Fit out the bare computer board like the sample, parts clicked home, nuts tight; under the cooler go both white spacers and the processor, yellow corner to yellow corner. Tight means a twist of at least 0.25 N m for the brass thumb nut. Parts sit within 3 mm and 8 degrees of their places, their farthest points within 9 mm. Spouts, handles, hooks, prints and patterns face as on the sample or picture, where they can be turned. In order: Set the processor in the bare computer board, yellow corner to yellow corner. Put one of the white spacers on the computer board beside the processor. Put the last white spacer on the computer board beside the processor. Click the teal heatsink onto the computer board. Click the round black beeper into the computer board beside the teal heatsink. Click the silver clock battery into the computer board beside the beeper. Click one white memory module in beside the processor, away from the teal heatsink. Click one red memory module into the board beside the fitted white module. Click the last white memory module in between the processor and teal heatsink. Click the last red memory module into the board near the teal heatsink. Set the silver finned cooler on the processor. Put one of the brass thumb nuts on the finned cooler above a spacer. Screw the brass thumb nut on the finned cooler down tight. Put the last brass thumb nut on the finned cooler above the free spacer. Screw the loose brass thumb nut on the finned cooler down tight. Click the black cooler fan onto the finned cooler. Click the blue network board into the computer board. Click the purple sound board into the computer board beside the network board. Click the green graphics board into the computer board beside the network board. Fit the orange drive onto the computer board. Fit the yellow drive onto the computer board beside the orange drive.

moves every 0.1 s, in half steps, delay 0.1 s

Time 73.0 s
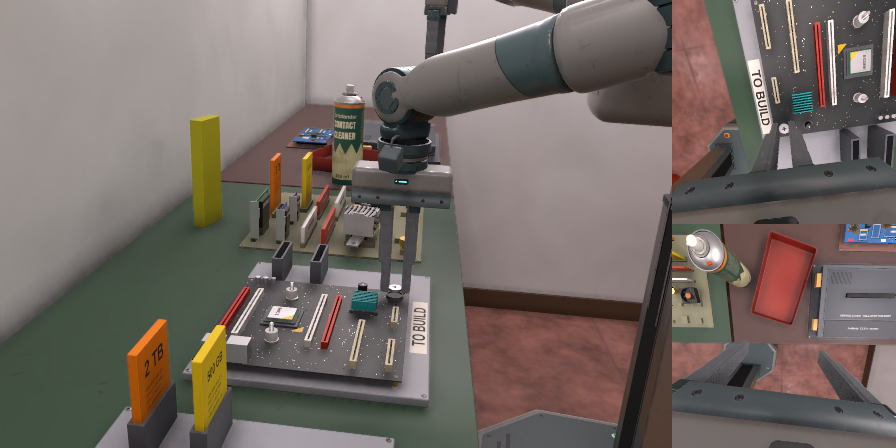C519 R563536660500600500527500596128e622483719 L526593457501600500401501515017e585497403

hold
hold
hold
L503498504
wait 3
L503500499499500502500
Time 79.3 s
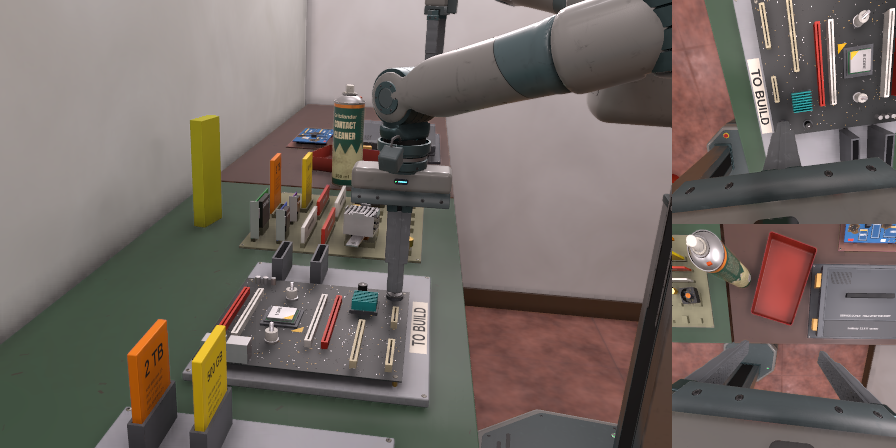C519 R563536660500600500527500596128e622483720 L526593458500600500401500514000e585498403

hold
hold
hold
L503498499
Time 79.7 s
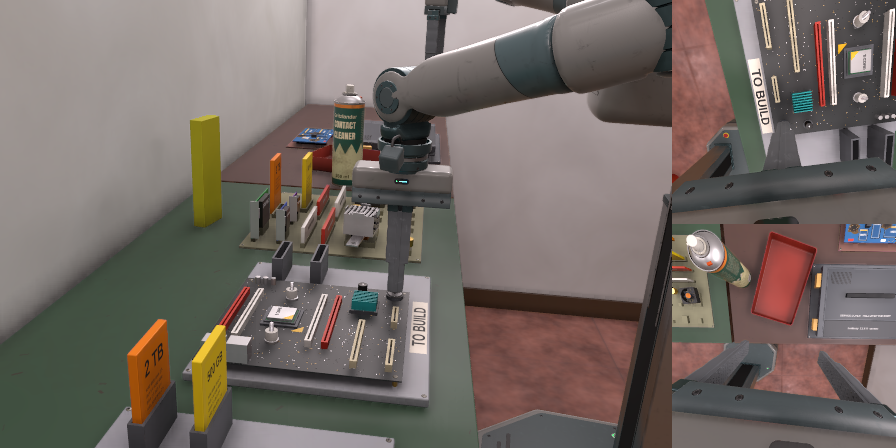C519 R563536660500600500527500596128e622483719 L526593458500600500401500514000e585497403

hold
hold
hold
L502486501
L500472504
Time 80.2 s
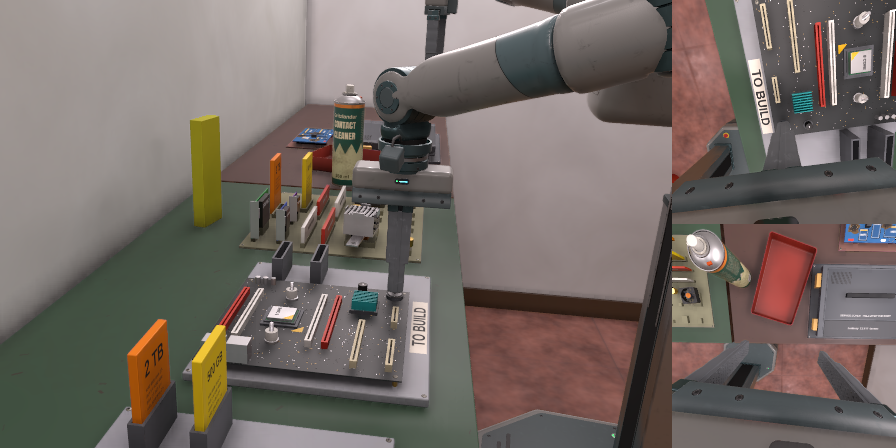C519 R563536660500600500527500596128e622483719 L526593457500600500401500514000e585497403

L499450515
L496436529
L492436559
L488450588500500500510
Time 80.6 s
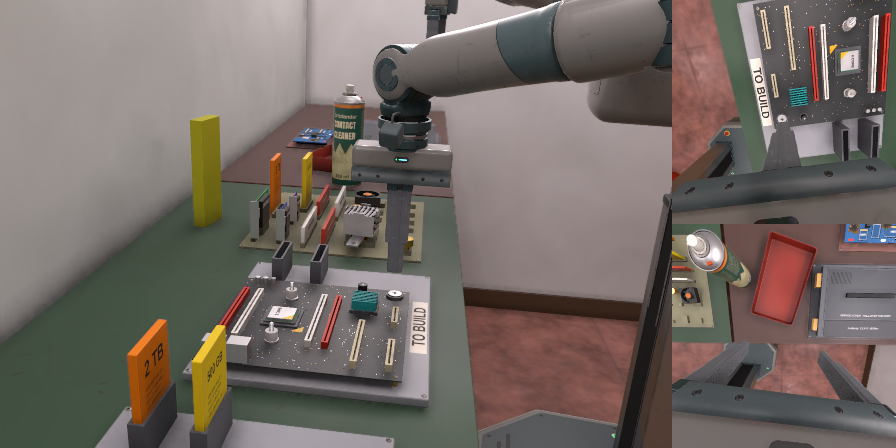C519 R563536660500600500527500596128e622483719 L525583462500600500401500514000e584496404

Re498500499 L483470612500502500507e402478546
L481486628500500500508
L480494631
L481498634500500500503
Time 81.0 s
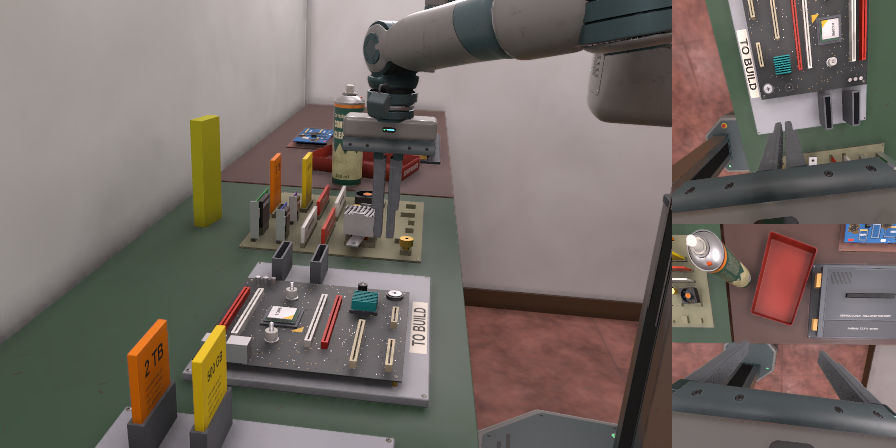C519 R563536660500600500527500596128e622483719 L522580479500600500401500514006e571494410

L482498635
L481498637502500501503e385484601
Re496500498 L480498636
L480498636502500501500e399490612
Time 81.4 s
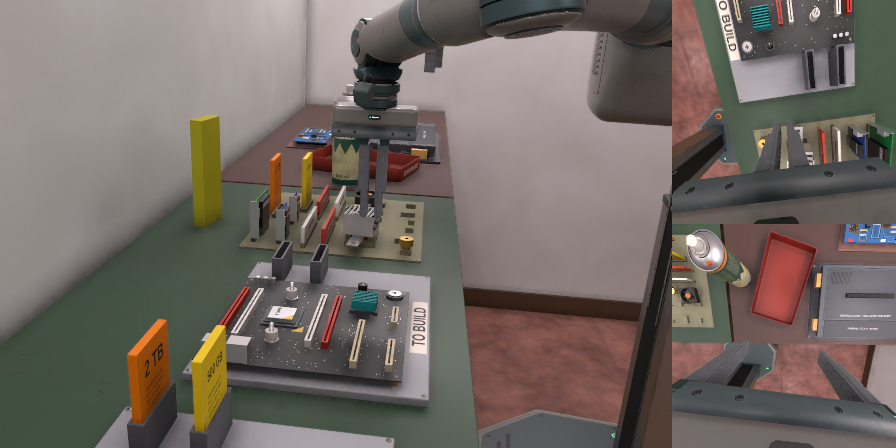C519 R563536660500600500527500596128e622482720 L517579506500600499401500514011e547490429

L480500634e407496619
L480496636500500500504e414492620
L480498634e422494626
L480498634
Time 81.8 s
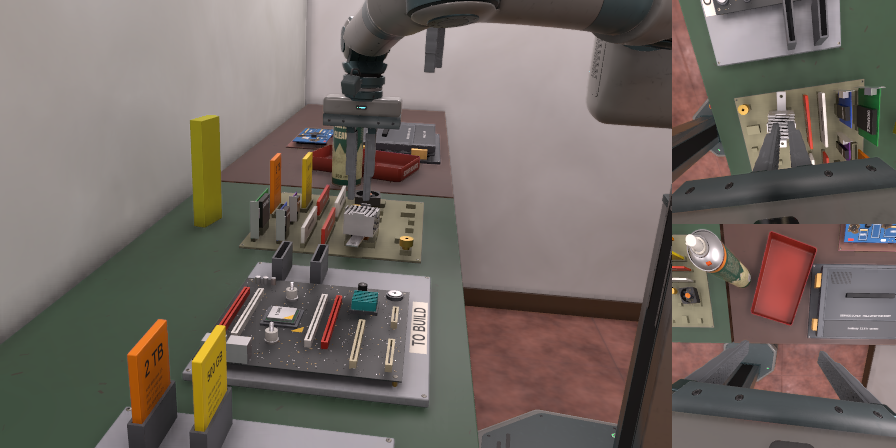C519 R563536660500600500527500596128e622483719 L514580526500600499401500514015e535490444

L480500634
L479498633502500501504
L481498629
L482502621
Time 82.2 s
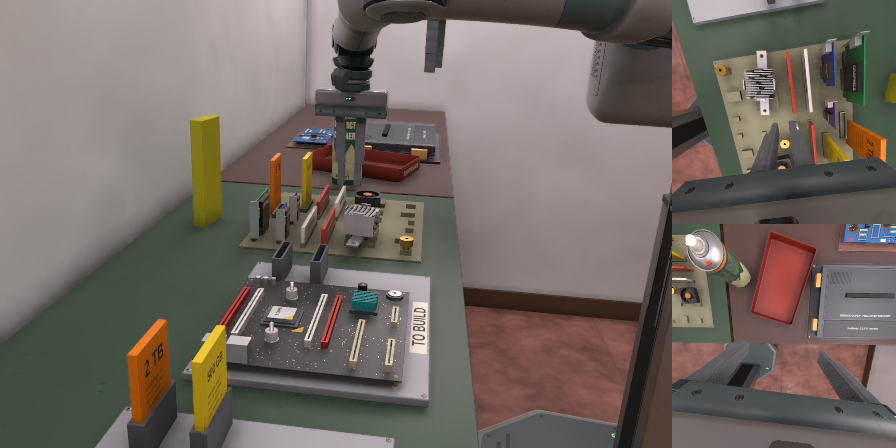C519 R563536660500600500527500596128e622483719 L510580549501600499401501514019e523489466

L485514603
L489530578
L495538545e490526551
L496536521e494520529
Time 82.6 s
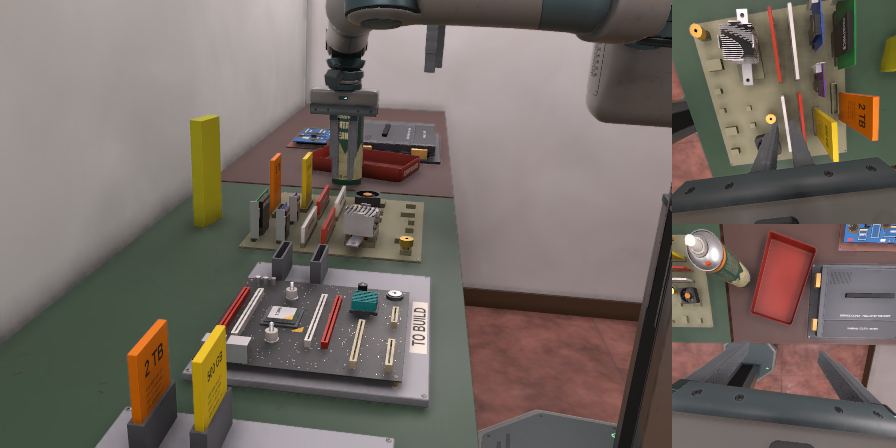C519 R563536660500600500527500596128e622483719 L507583567501600499401501514019e518492484

L498524504
hold
hold
hold
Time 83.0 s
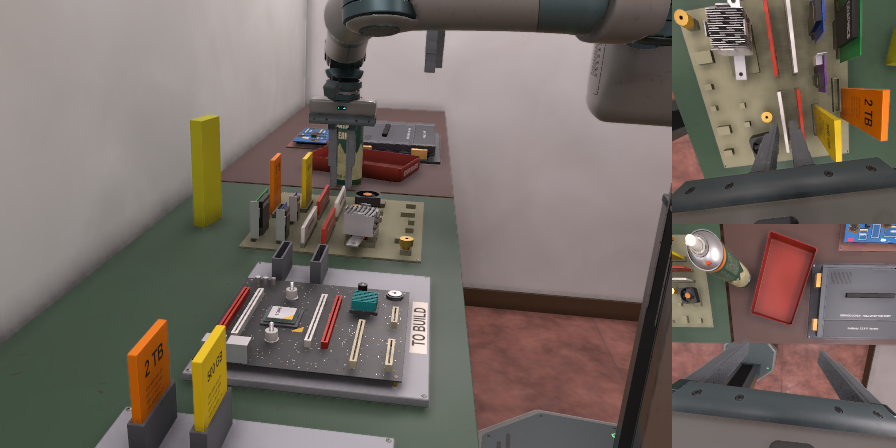C519 R563536660500600500527500596128e622482720 L507587568500600499401501514019e518495488

hold
hold
hold
L502498496
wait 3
L502506496
L501514498
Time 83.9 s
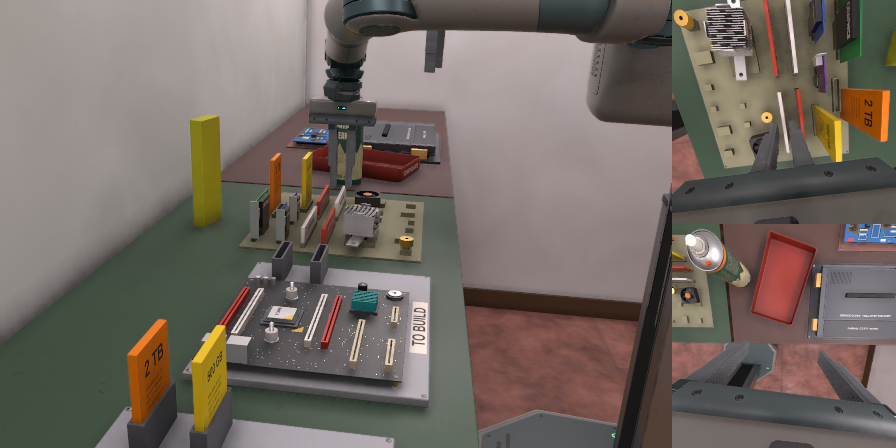C519 R563536660500600500527500596128e622482720 L507587568500600500401500514019e518495487

L501524498
L501526498
L502526496
L504524497
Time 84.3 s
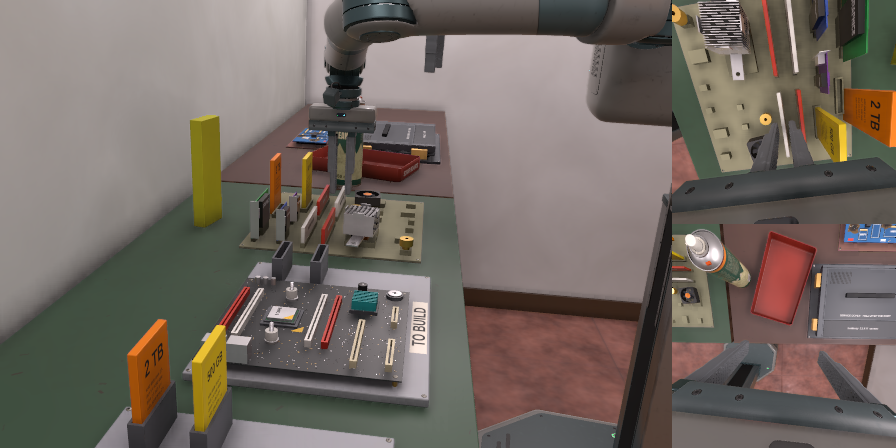C519 R563536660500600500527500596128e622482720 L507591568500600500401500514019e518497488

hold
L501506498
hold
L501500498500500500481
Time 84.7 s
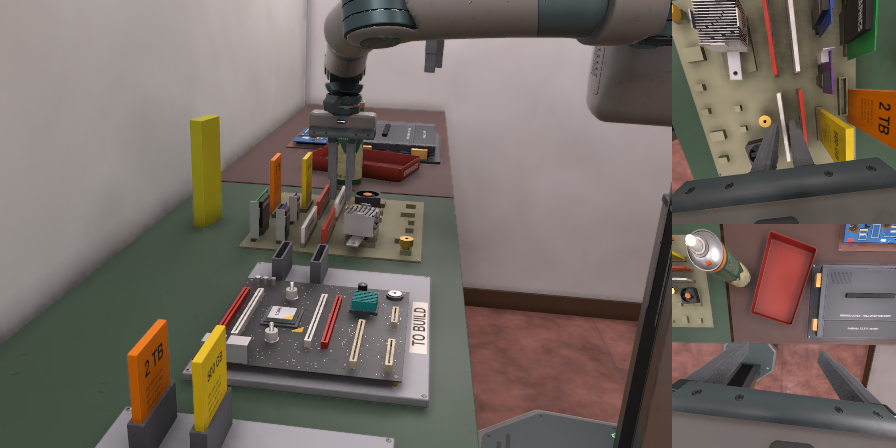C519 R563536660500600500527500596128e622482720 L507594568500600500401500514019e518499488

hold
hold
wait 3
L502486496
L502470496
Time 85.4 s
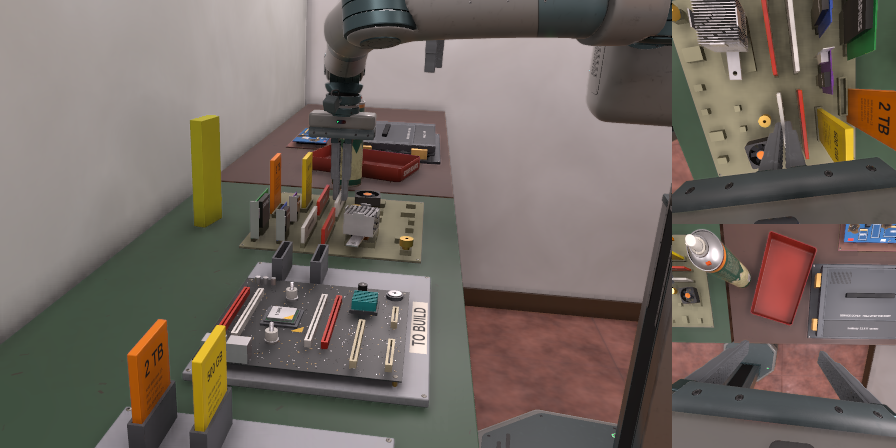C519 R563536660500600500527500596128e622482720 L507594568500600500401500514006e518499488

L500444491
L498426483
L493424461
L487434437
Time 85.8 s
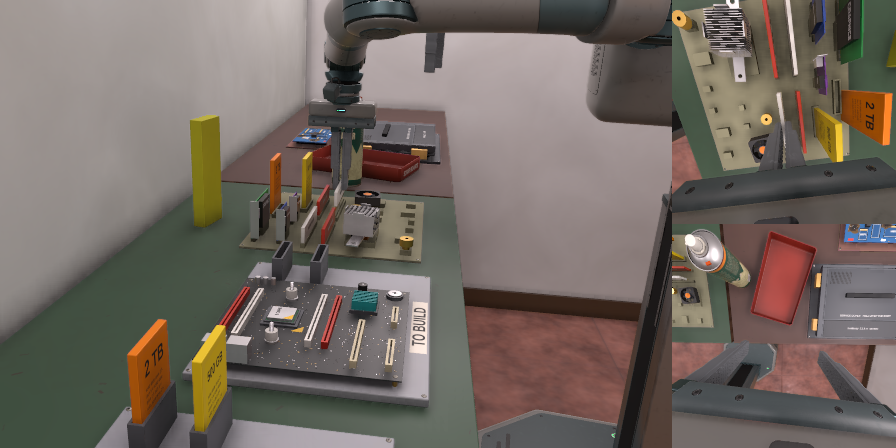C519 R563536660500600500527500596128e622482720 L506585566500600500401500514006e518493484

L479458406500500500500e521470416
L475476383
L470490370
L470496365
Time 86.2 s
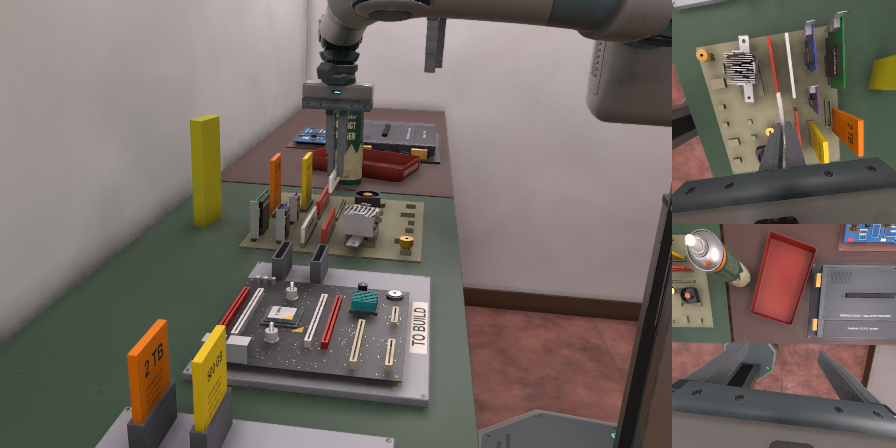C519 R563536660500600500527500596128e622483720 L503578551500600500401500514006e523489468

L470498365
L472500366e547500405
L472498366
L469498367
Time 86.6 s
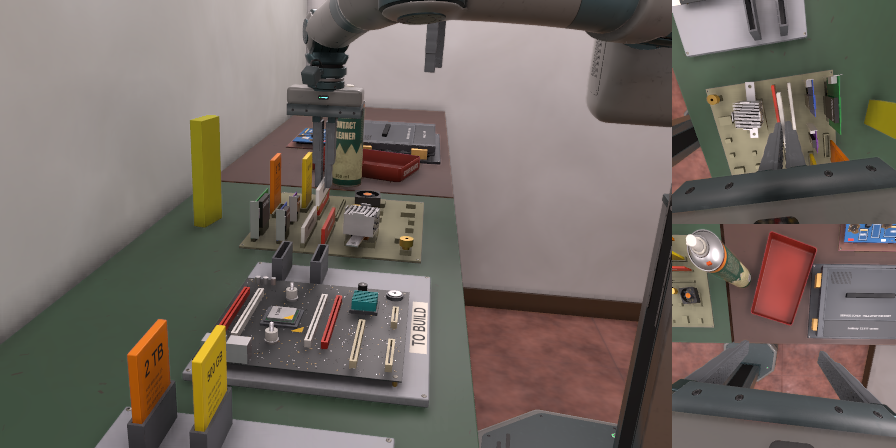C519 R563536660500600500527500596128e622483719 L497578528500600500401500514006e531489450

L469496367
L470500365e551504427
L470500365
L469498367
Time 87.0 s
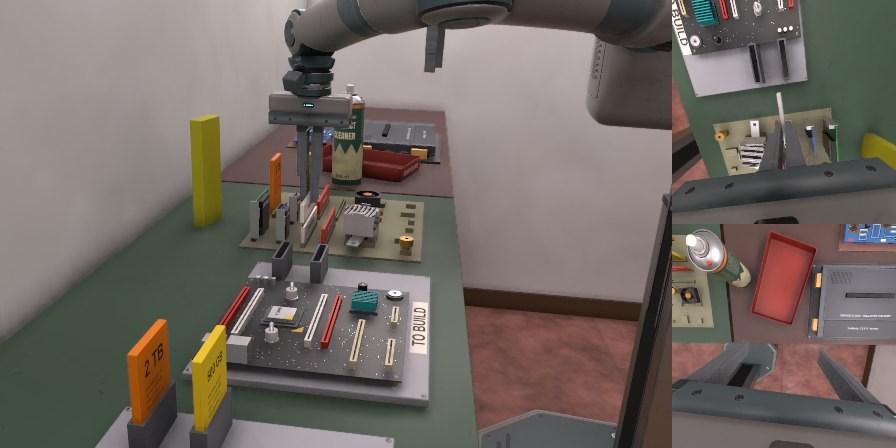C519 R563536660500600500527500596128e622483719 L492577508500600500401500514006e539490439

L469500367
L469498367
L469498367
L471496368e539502464
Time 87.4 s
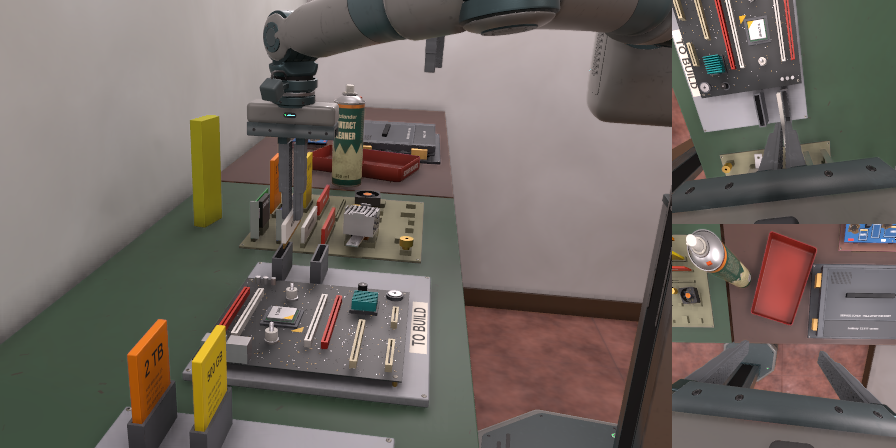C519 R563536660500600500527500596128e622482720 L487578485500600500401500514006e548491428

L471498368e533500470
L471498368e528500476
L471498373
L473502378
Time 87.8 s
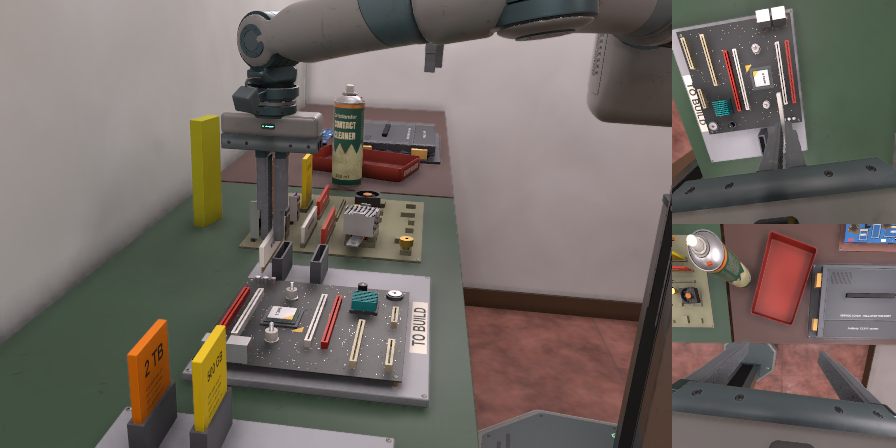C519 R563536660500600500527500596128e622483720 L481578459500600500401500514006e556492421

L479514401
L485528425
L492536455
L496534478
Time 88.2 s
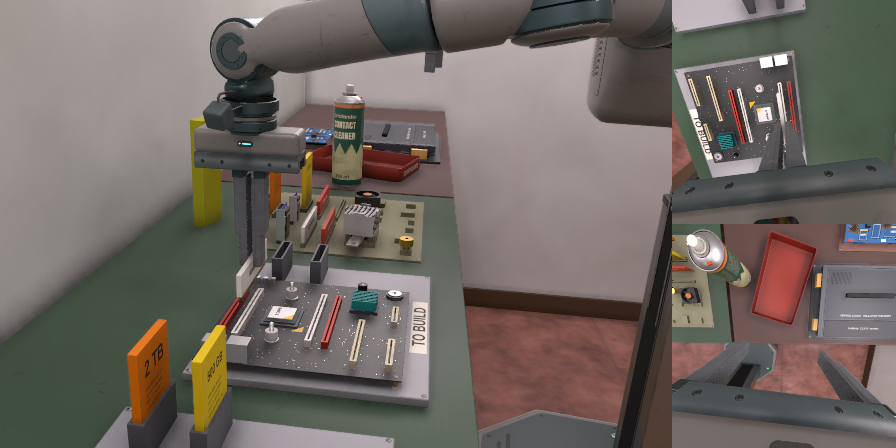C519 R563536660500600500527500596128e622483720 L477581442500600500401500514006e557494420

L499522493
hold
hold
hold
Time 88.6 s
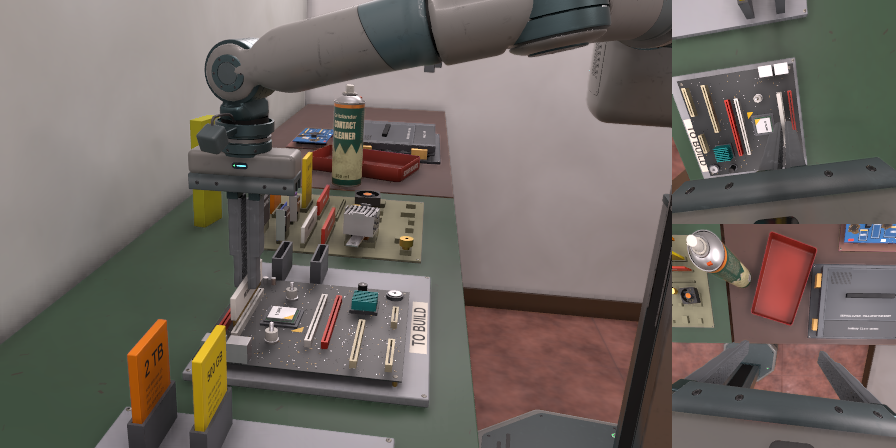C519 R563536660500600500527500596128e622483719 L476585440500600500401500514006e556495420

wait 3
L503496504
L504496506
hold
hold
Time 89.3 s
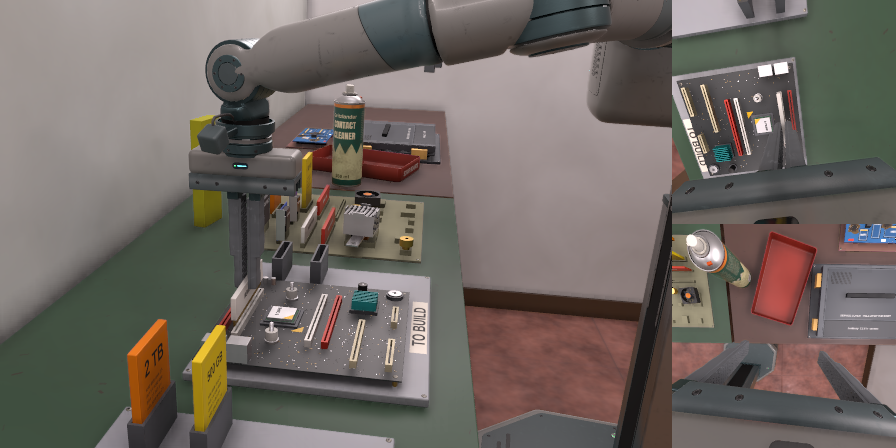C519 R563536660500600500527500596128e622483719 L476585441500600500401500514006e556495420

hold
hold
L503500499
L503502499501500503500
L503506499
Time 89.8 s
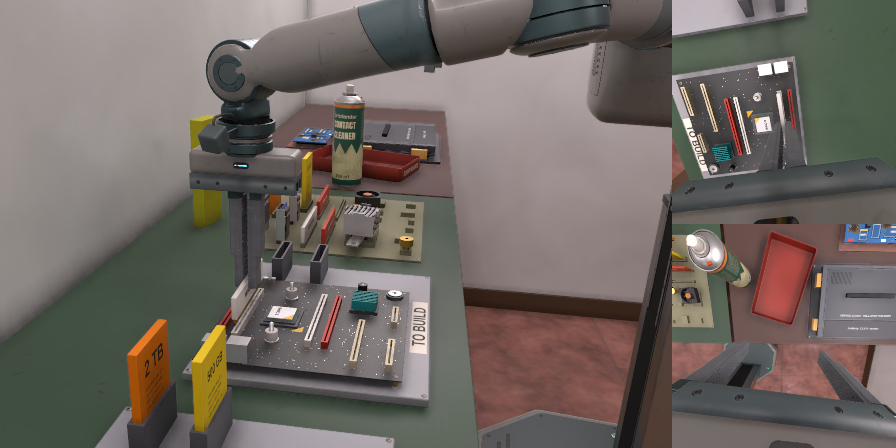C519 R563536660500600500527500596128e622483719 L476585441500600500401500514006e556495420

L503510499
L503512499
L503512499
L503516499
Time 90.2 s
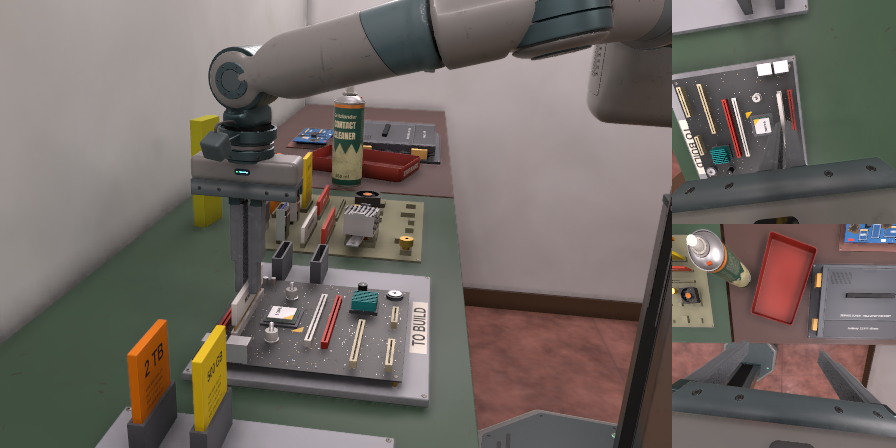C519 R563536660500600500527500596128e622483719 L476587441499600500401499514006e556496420

L503524499
L503530499
L503532499
L503532499
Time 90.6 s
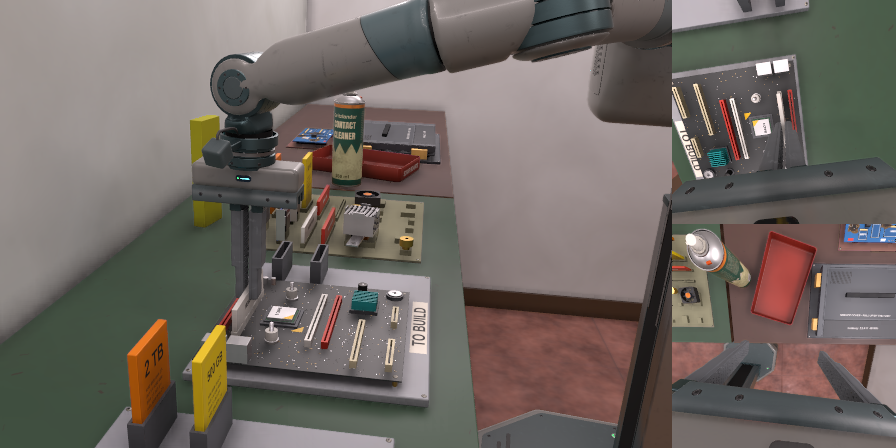C519 R564536660500600500527500596128e622483719 L476589441499600500401499514006e556497420

L503536499
L503540499
L503542499
L503544499
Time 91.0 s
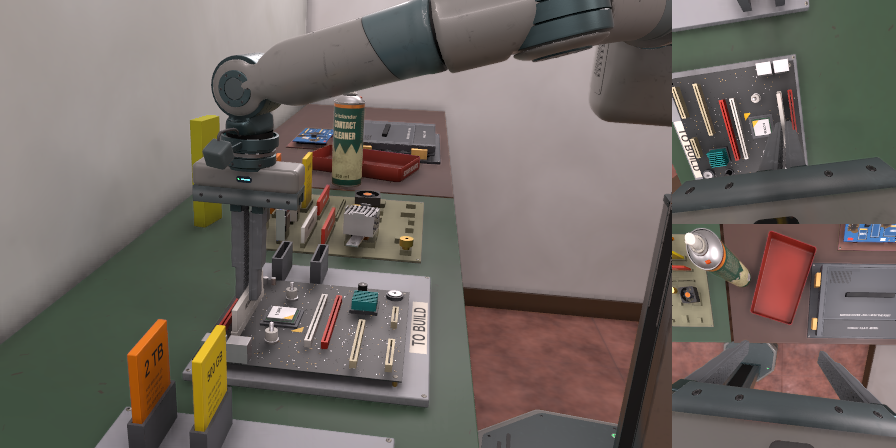C519 R564536660500600500527500596128e622483719 L476589441498600500401498514006e556497421

L503546499
hold
hold
L503534499
L503522499
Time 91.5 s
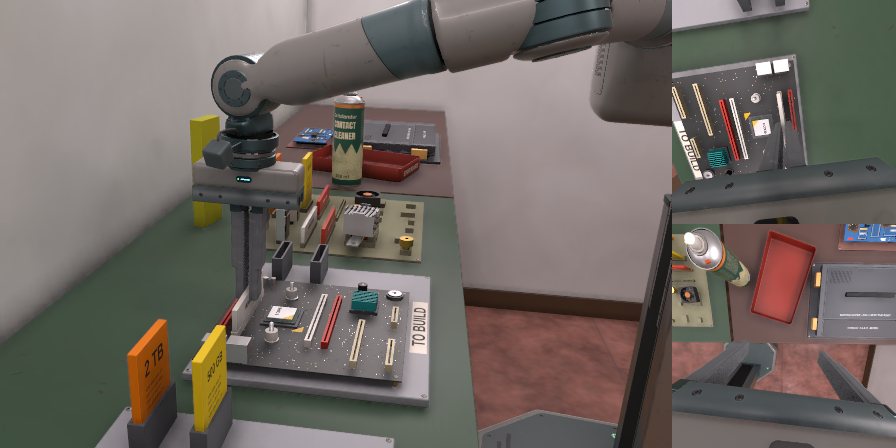C519 R564536660500600500527500596128e622483719 L476589441498600500401498514006e555497421

L503510499
L503498499e498490499
L503496499
hold
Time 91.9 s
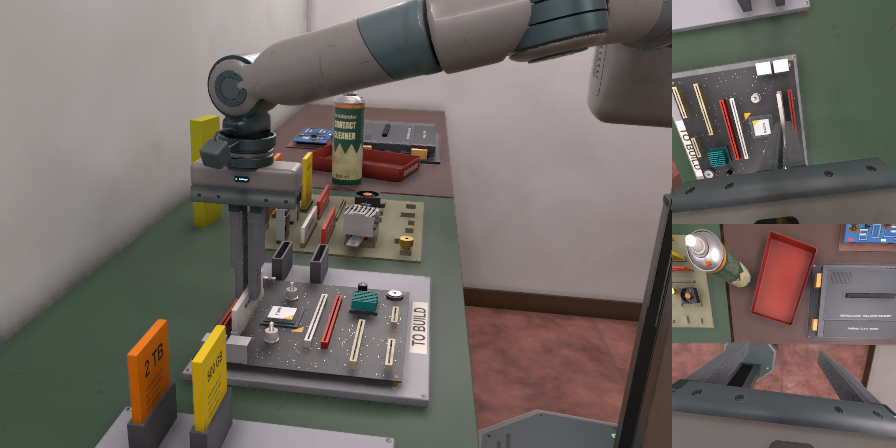C519 R563536660500600500527500596128e622483719 L476589441500600500401500514006e556497421

hold
hold
hold
hold
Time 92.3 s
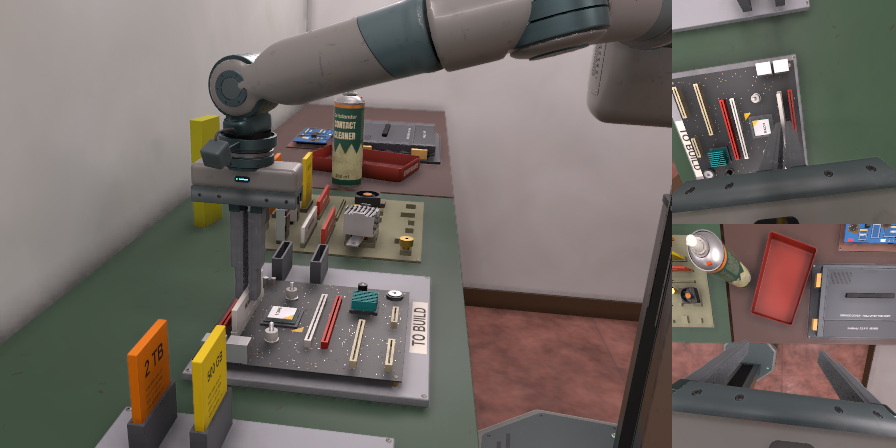C519 R563536660500600500527500596128e622483720 L476589441499600500401499514006e556496420

L502496501500500500510
L502496501500500500507
L502496501
hold
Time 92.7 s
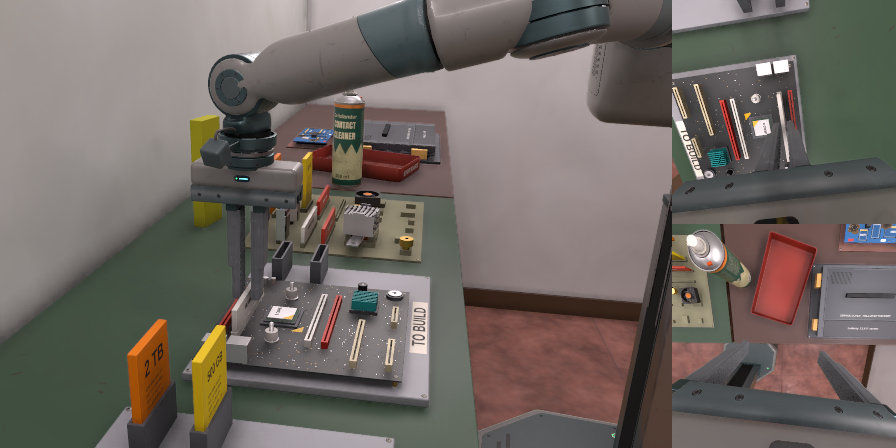C519 R563536660500600500527500596128e622482719 L476589440499600500401499514013e556496420

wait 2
L504490502
L504478502
L504468506
L507462517
L513468536
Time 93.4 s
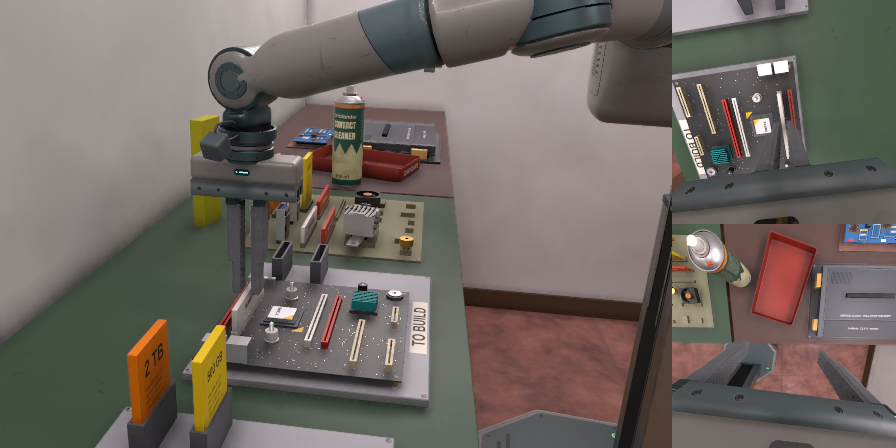C519 R563536660500600500527500596128e622483719 L476586441499600500401499514013e556495420

L520480562
L527492588500500500503
L534496612
L539498626
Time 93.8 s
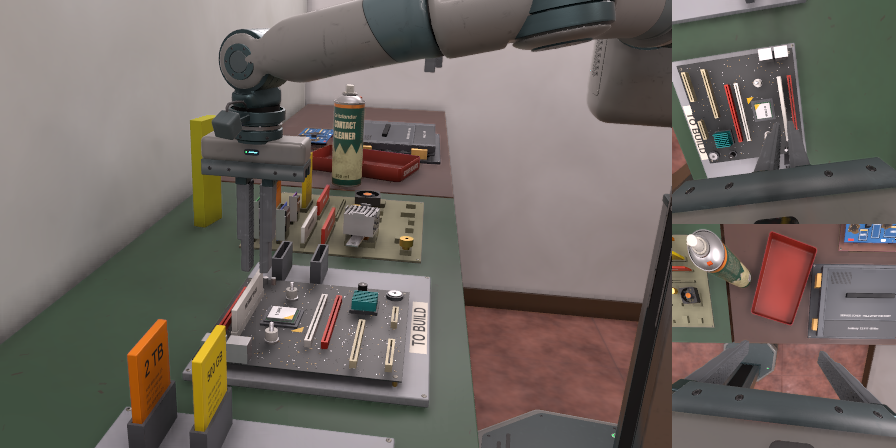C519 R563536660500600500527500596128e622483719 L479582452499600500401499514016e556494420

L541498634e467490530
L540500636501502498500e458490537
L540500636
L540500636
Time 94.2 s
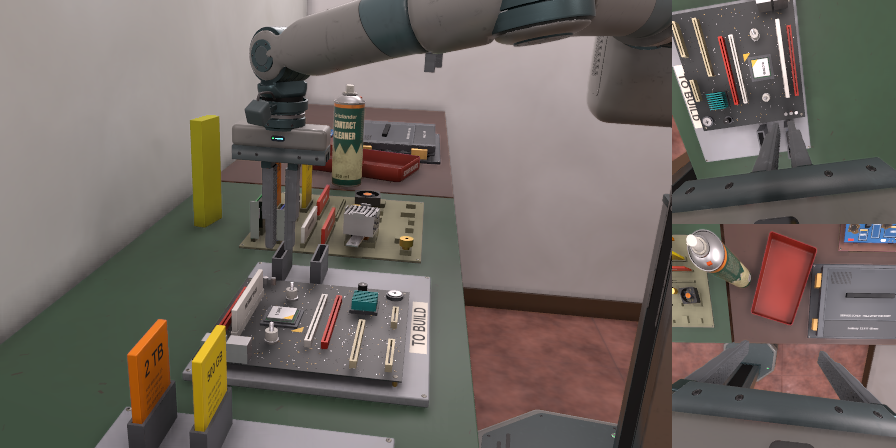C519 R563536660500600500527500596128e622482719 L486583475499600500401499514016e550492425

L541502634
L541502634501500498503
L541504634e443496567
L540504633
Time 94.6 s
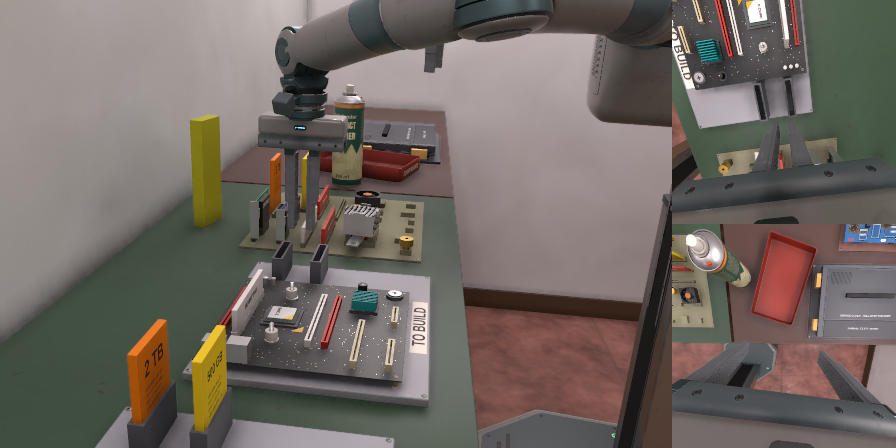C519 R563536660500600500527500596128e622483719 L492583498500600500401500514019e541492435

L539504630
L537504620
L534506605
L526508581
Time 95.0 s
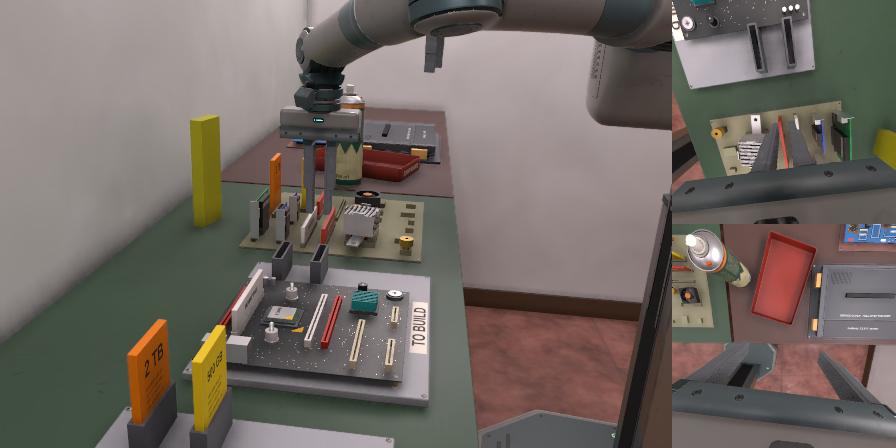C519 R563536660500600500527500596128e622483719 L498584518500600500401500515019e534492445

L518514552
L510514528
hold
hold
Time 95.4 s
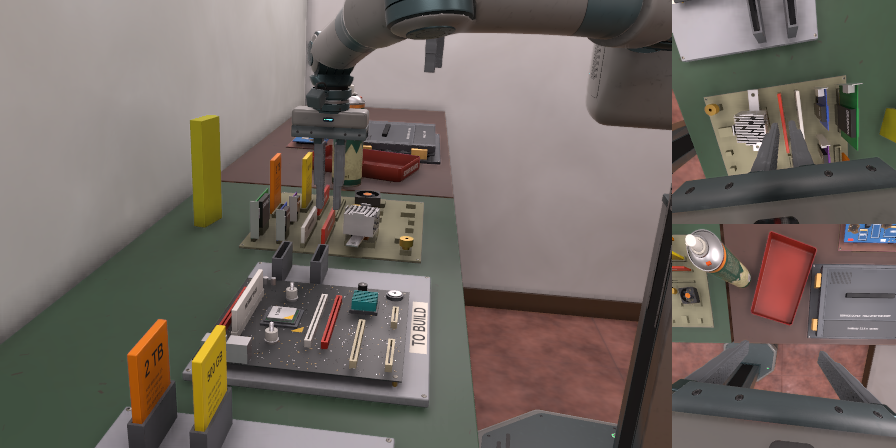C519 R563536660500600500527500596128e622483719 L501587529500600500401500515019e529494453

L503500499
hold
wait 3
L502500496
hold
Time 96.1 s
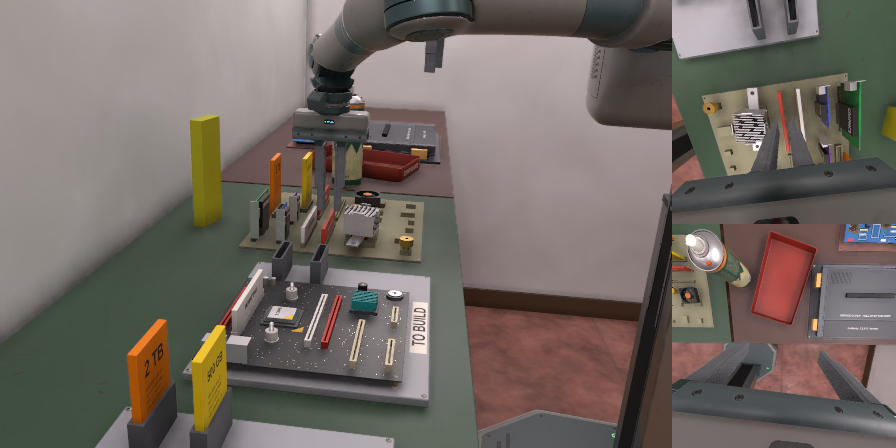C519 R563536660500600500527500596128e622483719 L501587529500600500401500515019e529494453

hold
L501498498
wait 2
L503506499
L503514499
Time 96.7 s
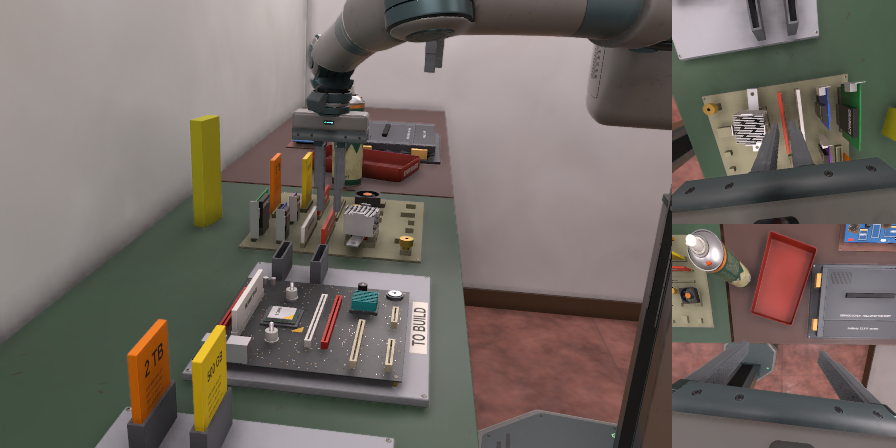C519 R563536660500600500527500596128e622483719 L501587529501600500401500515019e529494453

L503524499
L503526499
L501526498
L501524498499500502500
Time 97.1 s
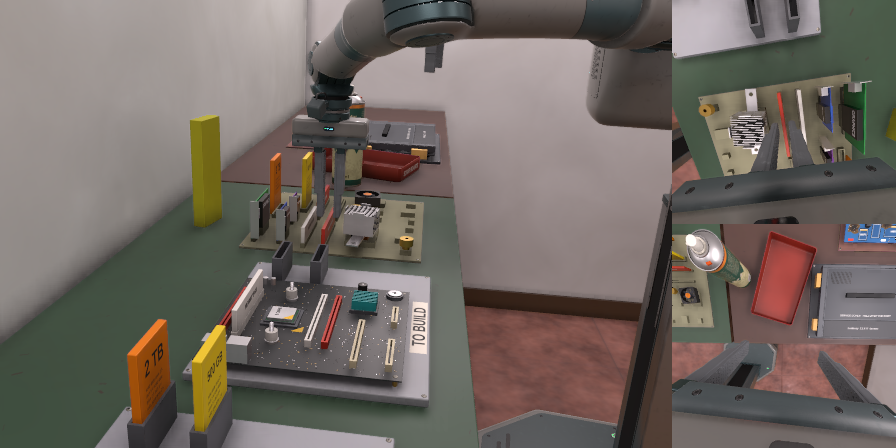C519 R563536660500600500527500596128e622483719 L501591529501600500401501515019e529496453

hold
hold
hold
L503500499502500501482
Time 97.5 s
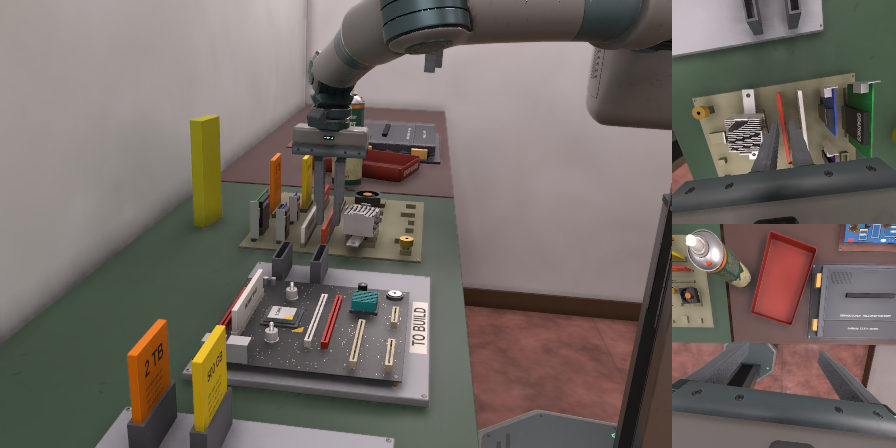C519 R563536660500600500527500596128e622483719 L501594529500600500401500515019e529498453

hold
hold
hold
hold
hold
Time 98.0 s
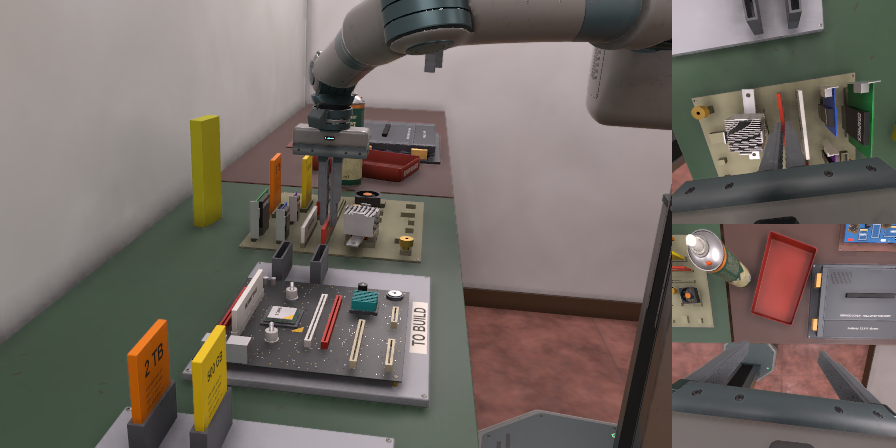C519 R563536660500600500527500596128e622483719 L501594529500600500401500515006e529498453

L502486501
L501470498
L500444496
L497426487
L492418467
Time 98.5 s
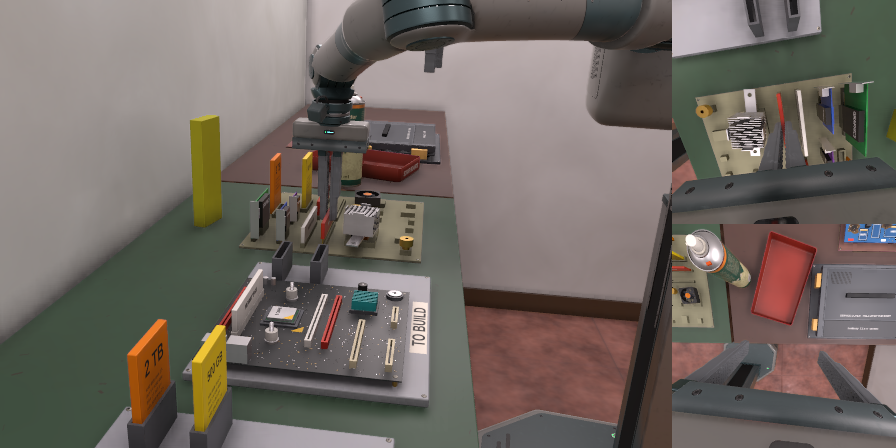C519 R563536660500600500527500596128e622483719 L501590529500600500401500514006e530496452

L482424443e525464461
L473446412e536472447
L465468390
L460488376
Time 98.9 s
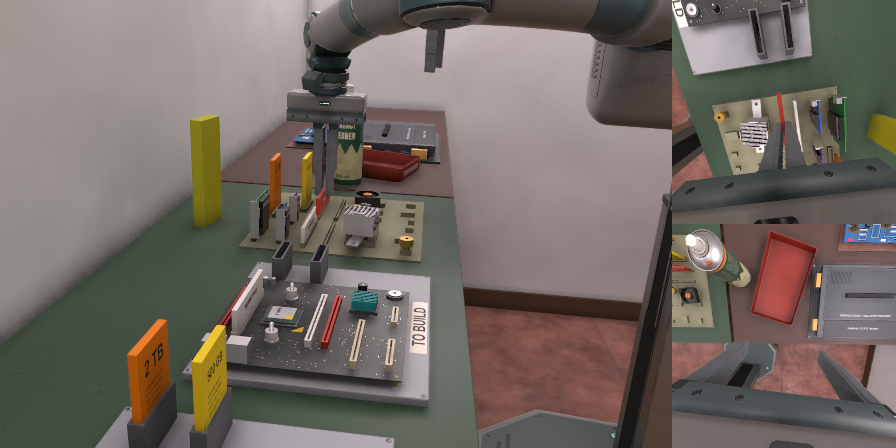C519 R563536660500600500527500596128e622484719 L497577518500600500401499515006e536490442

L458492372
L459498371e545506444
L459498371e540502453
L458498372
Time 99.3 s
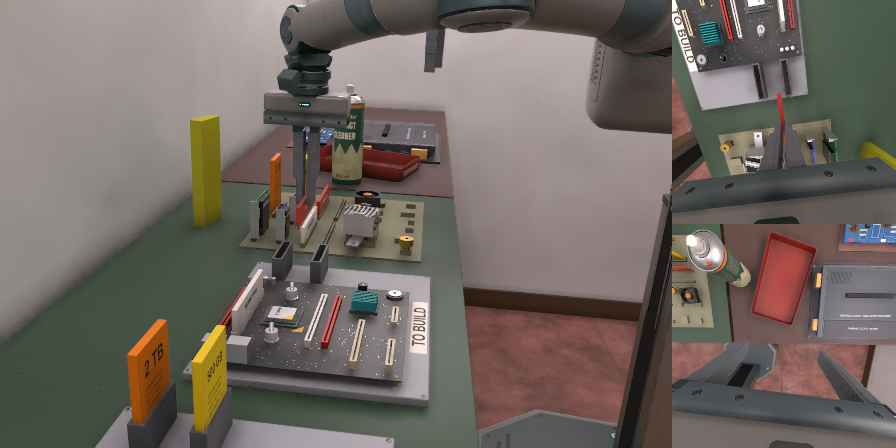C519 R563536660500600500527500596128e622484719 L491576499500600501401500515006e543491433

L459500373
L459498373
L459498371
L459498371
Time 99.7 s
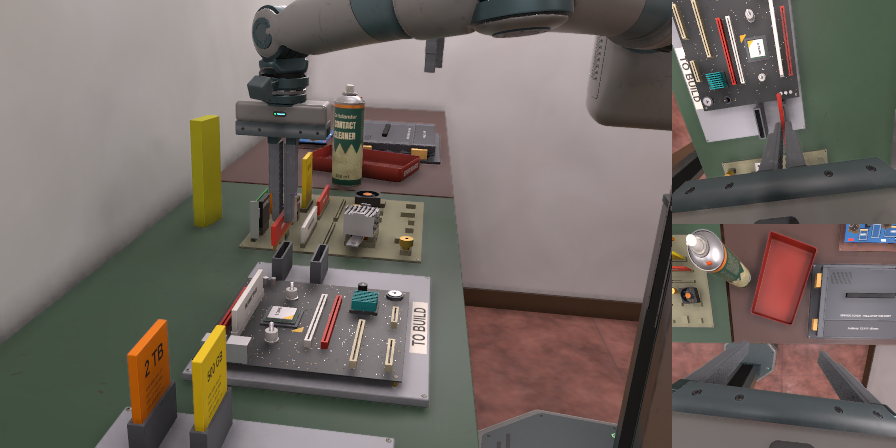C519 R563536660500600500527500596128e622483719 L484576477500600501401500515006e550492426

L458498372
L459502378e507502495
L464506387497500501500
L471524408
